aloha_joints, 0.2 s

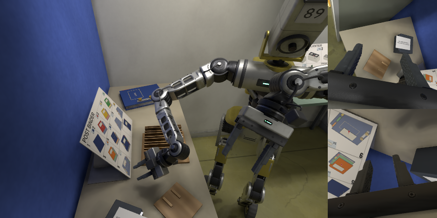R joints 53 52 -70 95 18 -98 69, 506 -422 899, 32 -72 -62, 56 67 -48, 37. L joints 131 5 -114 85 98 -51 -94, 532 -84 1179, 60 -28 -75, -4 -95 32, 70. Torso joints 438. Base. Camera 863 -138 1540, -74 -34 -59, -40 92 -2
[2.278, 0.088, -1.984, 1.487, 1.710, -0.891, -1.633, 0.63, 0.922, 0.908, -1.225, 1.663, 0.306, -1.706, 1.201, 0.34, 0.438, 0.000, 0.000, 0.000]

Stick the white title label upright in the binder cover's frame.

[2.278, 0.088, -1.983, 1.488, 1.710, -0.890, -1.633, 0.63, 0.997, 0.734, -1.345, 1.521, 0.167, -1.706, 1.007, 0.34, 0.438, 0.000, 0.000, 0.000]
